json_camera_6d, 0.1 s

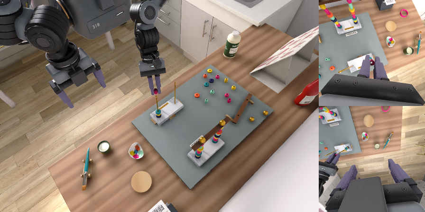R -207 -39 589, 6 54 84, -77 56 -31, 94. L -15 -61 834, 14 88 46, -98 17 -4, 16. Base. Camera 894, -6 -54 -84
{"right": {"position": [-0.207, -0.039, 0.589], "rotation": [0.638, 0.628, -0.446, -0.768, 0.562, -0.307], "gripper": 0.094}, "left": {"position": [-0.015, -0.061, 0.834], "rotation": [0.116, 0.447, -0.887, -0.984, 0.173, -0.041], "gripper": 0.016}, "base": [0.000, 0.000, 0.000]}

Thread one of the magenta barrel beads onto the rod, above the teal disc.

{"right": {"position": [-0.207, -0.039, 0.589], "rotation": [0.638, 0.628, -0.445, -0.768, 0.562, -0.307], "gripper": 0.094}, "left": {"position": [-0.014, -0.055, 0.831], "rotation": [0.118, 0.446, -0.887, -0.984, 0.175, -0.043], "gripper": 0.013}, "base": [0.000, 0.000, 0.000]}
